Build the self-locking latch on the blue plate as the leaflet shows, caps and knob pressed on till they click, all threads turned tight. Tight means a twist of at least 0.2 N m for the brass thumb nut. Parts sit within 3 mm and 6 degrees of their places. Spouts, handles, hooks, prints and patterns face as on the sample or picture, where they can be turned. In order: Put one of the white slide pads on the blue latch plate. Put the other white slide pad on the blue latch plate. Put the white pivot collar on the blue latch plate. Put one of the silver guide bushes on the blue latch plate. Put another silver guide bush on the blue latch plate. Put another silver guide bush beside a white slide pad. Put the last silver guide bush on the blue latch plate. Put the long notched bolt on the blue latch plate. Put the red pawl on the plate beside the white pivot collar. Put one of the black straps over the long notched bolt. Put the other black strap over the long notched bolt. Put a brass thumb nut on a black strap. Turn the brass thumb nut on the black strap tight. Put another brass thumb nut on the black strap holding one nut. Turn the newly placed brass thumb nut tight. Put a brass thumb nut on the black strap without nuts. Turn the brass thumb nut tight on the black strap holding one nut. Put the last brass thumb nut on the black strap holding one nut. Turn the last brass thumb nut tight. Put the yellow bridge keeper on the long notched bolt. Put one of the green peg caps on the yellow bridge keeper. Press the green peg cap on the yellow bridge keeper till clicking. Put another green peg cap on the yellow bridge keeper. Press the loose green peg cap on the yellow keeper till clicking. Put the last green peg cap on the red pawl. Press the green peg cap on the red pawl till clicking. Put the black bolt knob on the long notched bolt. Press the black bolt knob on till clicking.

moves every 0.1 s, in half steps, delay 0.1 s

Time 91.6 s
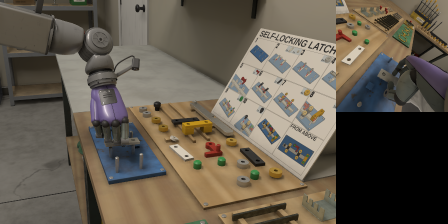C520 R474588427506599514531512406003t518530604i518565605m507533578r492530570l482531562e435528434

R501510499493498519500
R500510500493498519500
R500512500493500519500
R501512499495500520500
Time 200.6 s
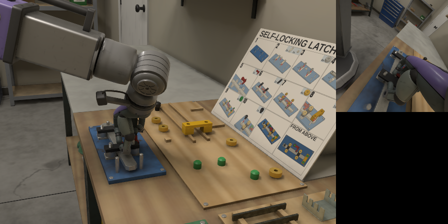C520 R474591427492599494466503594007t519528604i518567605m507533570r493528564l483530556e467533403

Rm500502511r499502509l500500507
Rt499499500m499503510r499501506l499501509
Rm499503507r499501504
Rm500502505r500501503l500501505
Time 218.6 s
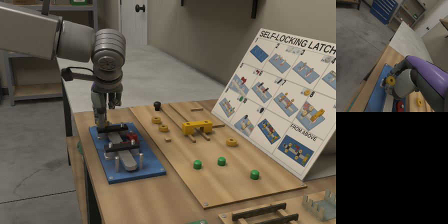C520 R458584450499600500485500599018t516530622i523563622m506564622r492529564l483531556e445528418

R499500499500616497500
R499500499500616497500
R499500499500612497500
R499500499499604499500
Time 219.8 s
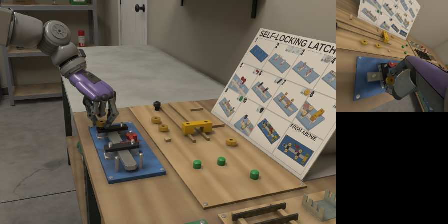C520 R458584451500600501591501458018t515531622i524563623m507565622r492529564l483531556e411526442

R500498497496618502500
R500498497497618503500
R498498496497620503500
R497498497499618501500
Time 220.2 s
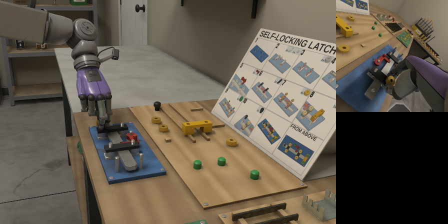C520 R459584450500600501534501406018t515530622i524563623m507565622r492529564l483531556e423527459

R499498499499616501500
R499498499500610503500
R499498499500598503500
R497498500500576500500t500506499i500498500m499496499r500500499
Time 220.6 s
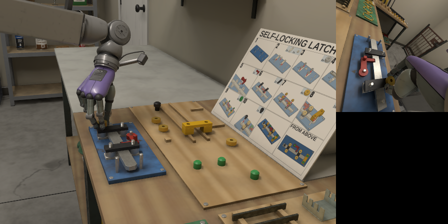C520 R459584450500600500460500408018t516530622i524563623m507564622r492529564l483531556e443528464

R497498500500552500500t501500500i500501500m500499500r500500501l500500499
R497498500500530500500t500499500m500501500r499500500l500500499
Rr500500499l500500501
Rt499499500i500500499m500501500r500500499l500500501
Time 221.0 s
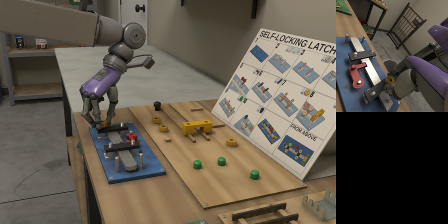C520 R458584450500600500433500426022t516528622i524565623m507566623r492529564l483531556e453528461

Ri500501500m500501500
Rt500497499i500503499m500503499
Ri499504499m500503500
R500498497500498500500t500498500m500501500
R500498497500488500500i500502499r500500503l500500502
R499498499500474500500m500501500r500499505l500500508
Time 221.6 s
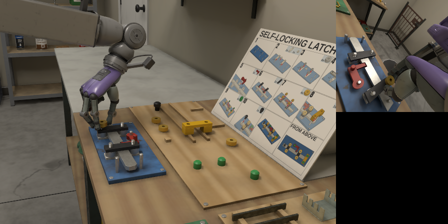C520 R458584450500600500433500426028t516526621i523568623m507569622r492529564l482531556e453528461

R499500499500450500500t499500500r500502509l500500510
R499500499500426500500l501500508
R499498499500404500500i500501501r500501504l500501506
R499498499500390500500r499501503l500502505
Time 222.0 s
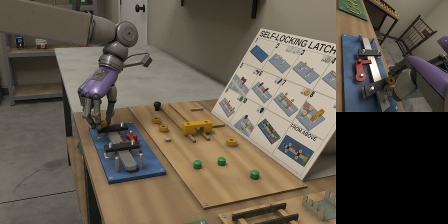C520 R459584450500600500457500410029t515525622i524569622m507570622r492530573l482531565e446528463

R499498499500382500500r499501503
R499498499501380499500
R497498500501380499500r500501502
R497498500501380499500
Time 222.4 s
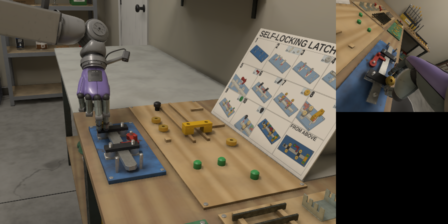C520 R459584450499600500531500405029t515525622i524570623m507570622r491531577l482532569e427528461

R499498499500382497500l501500501
R499498499501382499500
R497498497501382499500
R497498497503382500500l500500501
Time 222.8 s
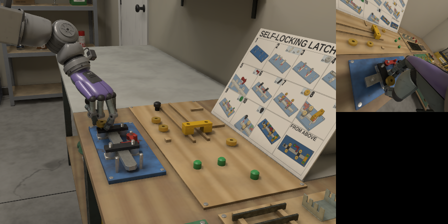C520 R458584451499600499589501455029t515526622i524570623m507570622r491532578l482532570e413527446

R497496497504392498500
R500496497504400498500
R500496497504404498500
R503496497503406497500
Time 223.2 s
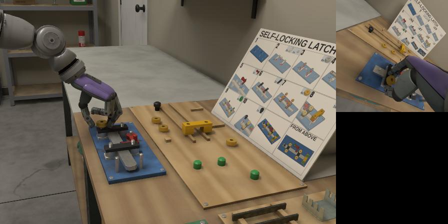C520 R458585451499600499596502527029t515526622i524570623m507570622r491532578l482532571e411526429

R503496497504402498500
R501496499503396500500
R501496499503388500500
R500496500503382500500
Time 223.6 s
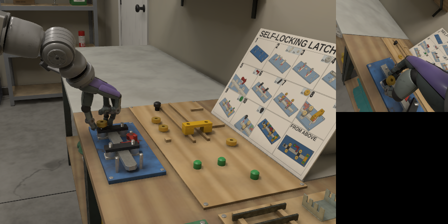C520 R458585450500600498560501580029t515526622i524570623m507570622r491532578l482532571e421527419

R500498497503380503500
R500498497503380503500
R501496499502382504500
R501496499500382503500
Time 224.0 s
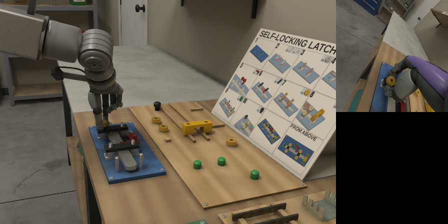C520 R458584450501600500476501597029t515526622i524570623m507570622r491532578l482532571e446528419

R501498499500382503500
R500498497500382503500
R500496497499384501500
R500496500499394501500
